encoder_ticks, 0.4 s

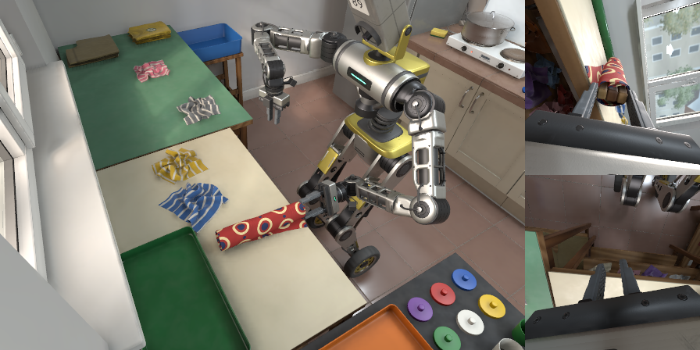R joints 86 58 -87 133 88 -91 54, 319 -191 132, 0 1 -100, -35 94 1, 24. L joints 31 47 -97 114 -64 -85 -4, 404 176 32, 100 2 0, 1 -45 89, 48. Torso joints 375. Base. Camera 868 727 919, -33 -61 -72, -88 48 0
3027,2711,1054,3559,3050,1018,2665,24,2395,2586,946,3348,1316,1078,2007,48,375,0,0,2048

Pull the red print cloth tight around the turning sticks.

3026,2711,1054,3559,3050,1018,2665,24,2365,2598,979,3345,1302,1098,2216,38,375,0,0,2048
